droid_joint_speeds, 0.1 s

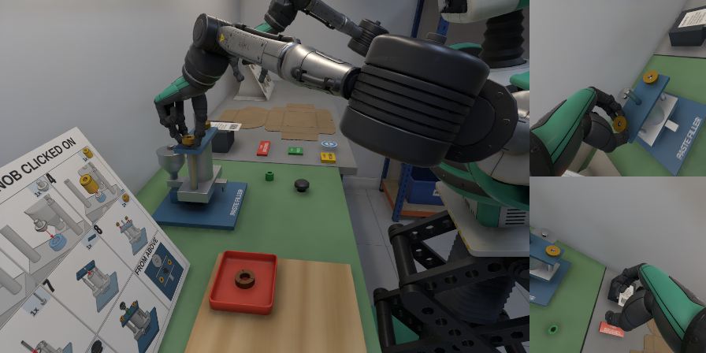R joints 123 45 -84 98 -104 87 -125, 581 -155 271, 1 0 -100, 100 -6 1, 42, tips 15 18 124, 24 76 126, 6 75 125, -10 40 66, -21 39 60. L joints 123 40 -101 87 89 -60 28, 639 120 194, 1 0 -100, -93 37 -1, 24, tips 16 -25 124, 23 -63 125, 6 -63 125, -10 -42 59, -21 -41 53. Torso joints 180. Base. Camera 358 685 422, 19 -87 -46, -98 -22 2

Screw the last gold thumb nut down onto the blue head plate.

[0.00, 0.01, 0.00, 0.02, 0.00, 0.00, 0.01, 0.56, 0.000, 0.000, 0.000, 0.000, 0.000, 0.000, 0.000, 0.000, 0.000, 0.000, 0.000, 0.000, 0.000, 0.000, 0.000, 0.03, 0.00, 0.03, 0.00, 0.02, -0.04, -0.01, 0.77, 0.000, 0.047, -0.001, -0.003, -0.021, 0.000, 0.000, -0.020, 0.000, 0.000, 0.000, 0.000, 0.000, 0.000, 0.000, 0.000, 0.000, 0.000, 0.00]
